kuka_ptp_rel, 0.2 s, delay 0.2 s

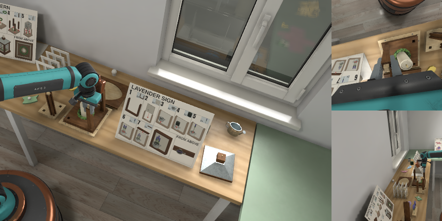R joints 37 -6 110 0 76 -33, 482 -316 920, 0 0 -100, 7 100 0, 21. Base. Camera -260 -740 1953, 65 6 -76, 27 -95 15

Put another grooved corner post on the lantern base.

GRIP(42.2)
